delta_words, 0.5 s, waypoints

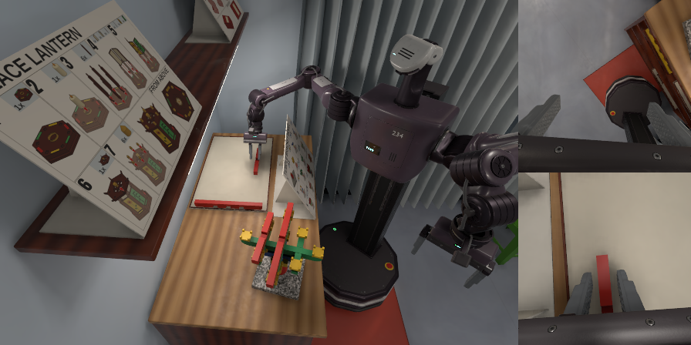R -47 905 1052, -5 91 -42, -99 0 11, 30. L 412 628 324, -1 100 -1, -70 0 71, 110. Base. Camera 1806, -2 69 72, 100 3 0

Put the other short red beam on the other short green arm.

R right 6 down 25 away 35 tipaway 0 L right 0 B500500500
